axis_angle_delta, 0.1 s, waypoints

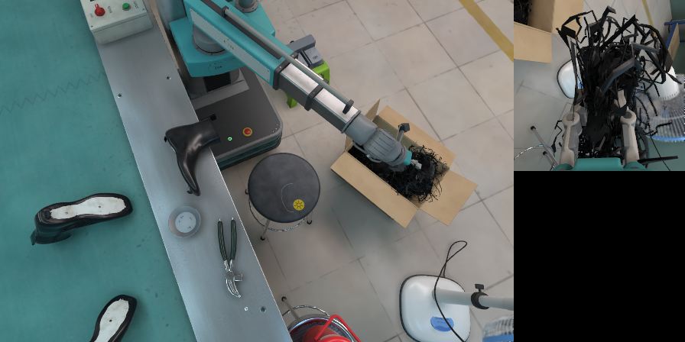R 762 400 798, 42 65 -63, 49 42 76, 20. Camera 864 -187 1745, -29 13 -95, 40 92 0

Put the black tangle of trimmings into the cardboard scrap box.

position: -3.2 6.8 -0.8; rotation: -0.39 0.08 0.92 7.6; gripper: 1.1
